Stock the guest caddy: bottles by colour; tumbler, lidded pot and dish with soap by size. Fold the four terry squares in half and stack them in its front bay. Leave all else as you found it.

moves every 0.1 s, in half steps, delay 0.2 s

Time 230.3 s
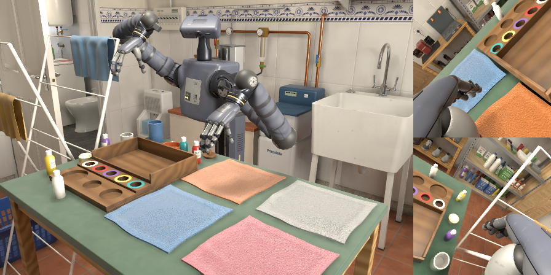C518 R423545603500600500420500440096t515488623i521606624m504606625r487607622l472604602e400512686 L508591517500600500580500560096t515512623i521394624m504394625r487393622l472396602e572600562

hold
R500496500 L500494500
R500482500e500482500 L500482500e500482500
R501466502e500464500 L500468500e501466502
R501454502e500456500 L501456502e500456500
R501448502e502456499 L501446502e499452496
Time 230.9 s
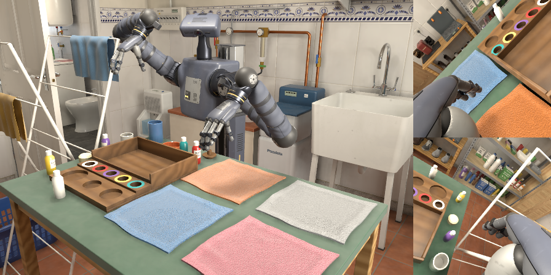C518 R423542603500600500420500440096t515488623i521606624m504606625r487607622l472604602e400510686 L508588517500600500580500560096t515512623i521394624m504394625r487393622l472396602e572599561

R500450500e502456499 L500448500e499452496
R500458500e500458500 L500458500e500458500
R500460500e500458500 L500462500e500460500
R500460500e500460500 L500460500e500460500
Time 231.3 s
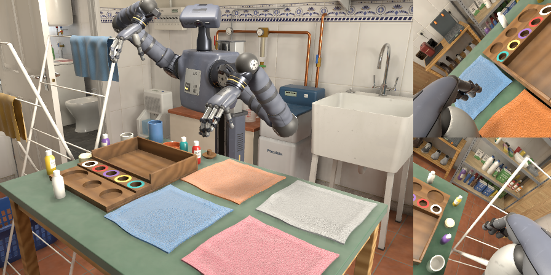C518 R423531604500600500420500440096t515488623i521606624m504606625r487607622l472604602e400500686 L508577517500600500580500560096t515512623i521394624m504394625r487393622l472396602e571588561

R500466500e498462501 L499464502e501464502
R500478500e496468499 L499476502e500472506
L500492500
hold
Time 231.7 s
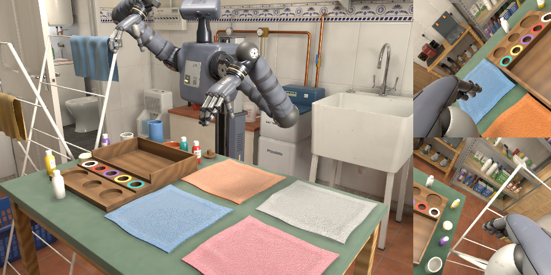C518 R423524603500600500420500440096t515488623i521606624m504606625r487607622l472604602e400491686 L508570517500600500580500560096t515512623i521394624m504394625r487393622l472396602e571579561

hold
R500496500
hold
L497498505500502500500
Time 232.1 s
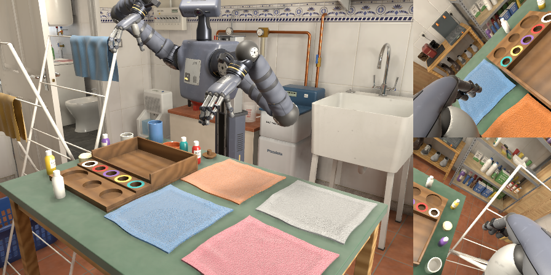C518 R423523603500600500420500440096t515488623i521606624m504606625r487607622l472604602e399489685 L508569517500600500580500560096t515512623i521394624m504394625r487393622l472396602e571578562

L489500513500506500500e511490503
L478504528500512500500e518486506
L463508549500520500500e509492502
L451508564500528500500e499498498
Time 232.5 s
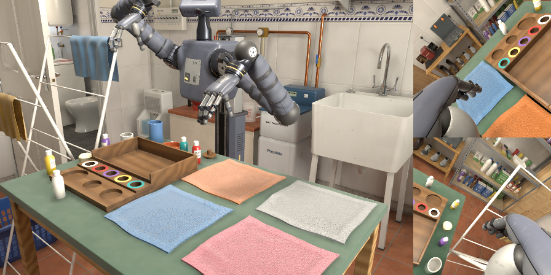C518 R423522603500600500420500440096t515488623i521606624m504606625r487607622l472604602e399489685 L507569518500600500581500558096t515512623i521394624m504394625r487393622l472396602e572577562

L444510572500532500500e497496495
L443512575500532500500
L443512575501532502500
L444510572501532502500
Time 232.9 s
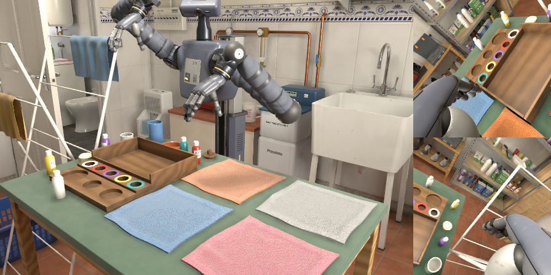C518 R423522603500600500420500440096t515488623i521606624m504606625r487607622l472604602e400489685 L497571531500600500591500541096t515512623i521394624m504394625r487393622l472396602e573576562

L444510572502532499500
L443512575502532499500e485470475
L444510572501532502500e485462473
L448508563501528502500
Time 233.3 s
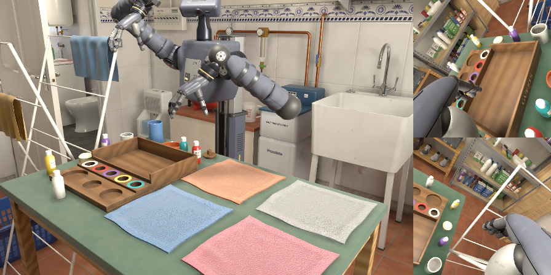C518 R423522603500600500420500440096t515488623i521606624m504606625r487607622l472604602e400489685 L483574550501600500599499514096t515512623i521394624m504394625r487393622l472396602e572571558

L463506547501520502500
L478504528501512502500
L491502513501506502500
hold
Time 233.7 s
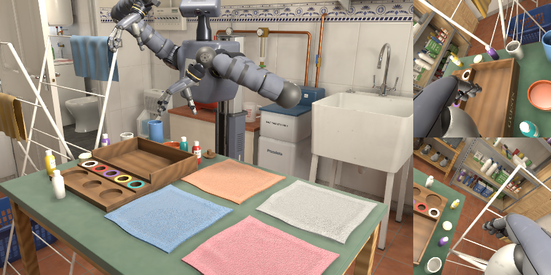C518 R423523603500600500420500440096t515488623i521606624m504606625r487607622l472604602e400489685 L473576562501600500600499496096t515512623i521394624m504394625r487393622l472396602e570559552

hold
hold
hold
B500500504
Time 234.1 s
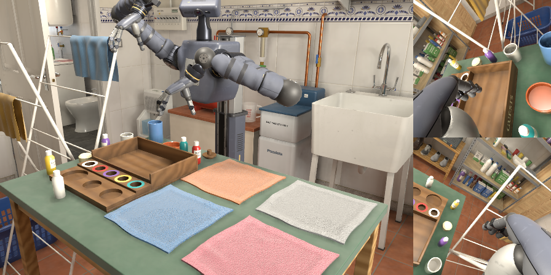C518 R423523603500600500420500440096t515488623i521606624m504606625r487607622l472604602e400489685 L472576563500600500600500494096t515512623i521394624m504394625r487393622l472396602e570557552

B500500511
B500500518
B500500525
B500500531
B500500537
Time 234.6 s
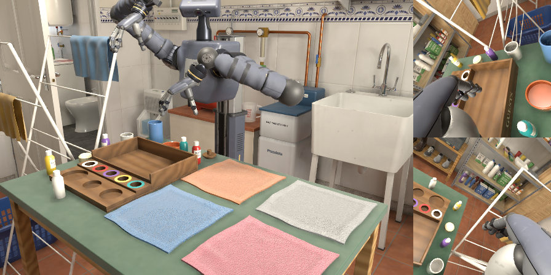C518 R424523602500600500421500439096t515488623i521606624m504606625r487607622l472604602e399489682 L475576562500600500600500496096t515512623i521394624m504394625r487393622l472396602e573557553

B500500542
R502500499 B500500547
L502500499 B500500553
B500500558
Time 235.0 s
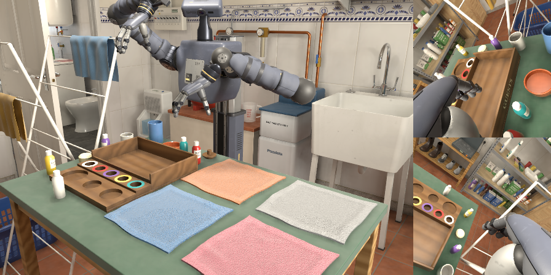C518 R434523592500600500429500430096t515488623i521606624m504606625r487607622l472604602e399489670 L488576559500600500600500508096t515512623i521394624m504394625r487393622l472396602e586557562

B500500563
B500500566
L501498502 B500500570
B500500574
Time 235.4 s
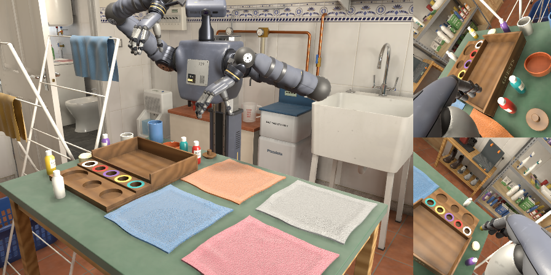C518 R450523581500600500442500418096t515488623i521606624m504606625r487607622l472604602e402489651 L509576558500600500597500526096t515512623i521394624m504394625r487393622l472396602e605558578

B500500577
B500500579
B500500580
B500500582
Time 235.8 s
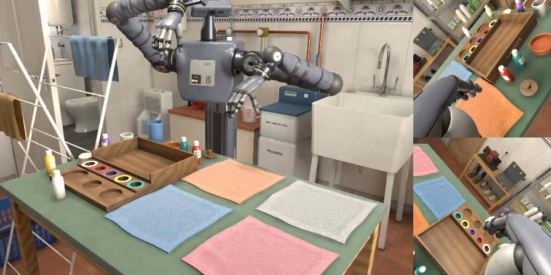C518 R473523570500600500462500407096t515488623i521606624m504606625r487607622l472604602e410489629 L536576561500600500588500547096t515512623i521394624m504394625r487393622l472396602e625558602

B500500583
B500500583
B500500583
B500500582
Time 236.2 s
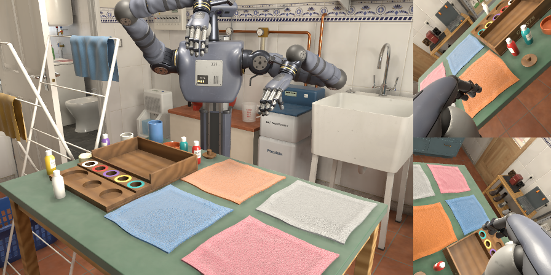C518 R500523565500600500487500401096t515488623i521606624m504606625r487607622l472604602e425489606 L564576572500600500574500567096t515512623i521394624m504394625r487393622l472396602e639558634

L501500502 B500500581
B500500579
B500500577
B500500574
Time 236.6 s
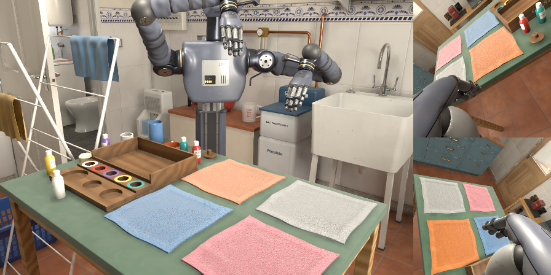C518 R528523567500600500512500401096t515488623i521606624m504606625r487607622l472604602e445489588 L588576590500600500555500584096t515512623i521394624m504394625r487393622l472396602e645558669

B500500570
B500500566
B500500562
L499500498 B500500558
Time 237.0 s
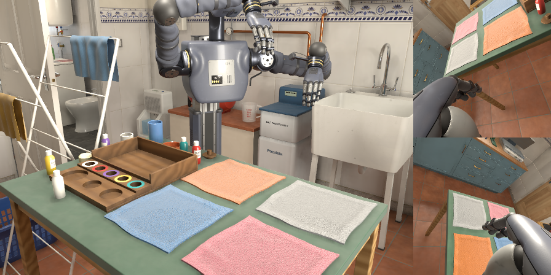C518 R552523575500600500535500406096t515488623i521606624m504606625r487607622l472604602e467489576 L605576611500600500534500594096t515512623i521394624m504394625r487393622l472396602e643558701

B500500552
B500500547
L498498499 B500500542
B500500536
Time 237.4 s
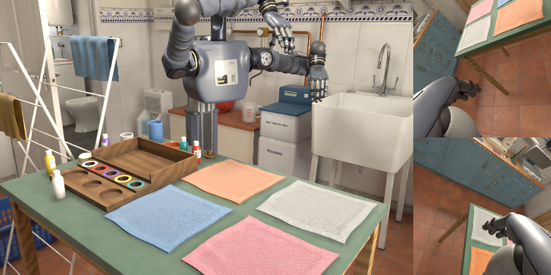C518 R570523585500600500551500414096t515488623i521606624m504606625r487607622l472604602e486489570 L615576630500600500516500599096t515512623i521394624m504394625r487393622l472396602e636558725

B500500529
B500500523
R498500499 B500500517
R497500497 L498500499 B500500511
